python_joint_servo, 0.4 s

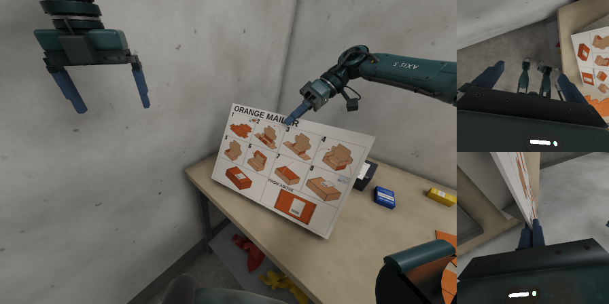R joints 124 60 -121 77 -35 79 -24, 510 -308 1116, 8 66 -75, -58 64 50, 3. L joints 136 22 -116 73 -49 98 -135, 482 131 1218, 0 0 -100, 0 -100 0, 110. Torso joints 391. Base. Camera 114 -21 1334, 78 -19 -60, -24 -97 0
right.servo_j([2.165, 1.049, -2.120, 1.336, -0.603, 1.387, -0.421])
right.gripper.move(0.003)
left.servo_j([2.373, 0.380, -2.018, 1.278, -0.847, 1.707, -2.364])
left.gripper.move(0.110)
torso.move(0.391)
base.move(0.000, 0.000, 0.000)

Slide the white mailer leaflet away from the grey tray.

right.servo_j([2.049, 0.881, -2.072, 1.150, -0.547, 1.419, -0.512])
right.gripper.move(0.000)
left.servo_j([2.374, 0.380, -2.017, 1.280, -0.846, 1.707, -2.362])
